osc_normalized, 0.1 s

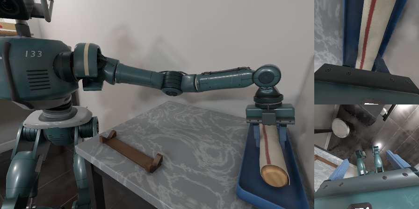R 413 -54 288, 0 0 -100, 0 -100 0, 110. L 373 769 38, 18 18 -97, 69 68 26, 48. Base. Camera 691 342 294, -92 20 -33, 20 98 3

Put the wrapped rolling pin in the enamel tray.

[0.000, 0.000, 0.000, 0.000, 0.000, 0.000, -1.00, 0.000, -0.001, -0.016, 0.000, 0.000, 0.000, 0.32, 0.000, 0.000, 0.000]
